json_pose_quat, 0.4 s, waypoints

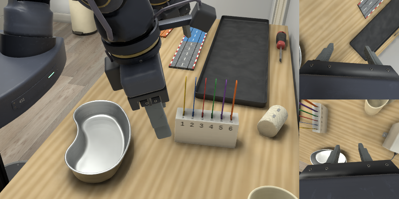R 583 -277 202, 19 24 -95, 38 -91 -16, 49. L 515 71 165, 12 37 -92, 68 64 35, 84. Camera 687 -674 494, -24 80 -54, 96 29 0
{"right": {"position": [0.583, -0.277, 0.202], "rotation": [0.104, -0.971, -0.181, -0.119], "gripper": 0.049}, "left": {"position": [0.515, 0.071, 0.165], "rotation": [0.013, -0.374, -0.906, -0.197], "gripper": 0.084}}

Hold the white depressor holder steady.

{"right": {"position": [0.601, -0.253, 0.198], "rotation": [0.155, -0.935, -0.265, -0.177], "gripper": 0.034}, "left": {"position": [0.514, 0.047, 0.157], "rotation": [0.017, -0.525, -0.804, -0.279], "gripper": 0.078}}
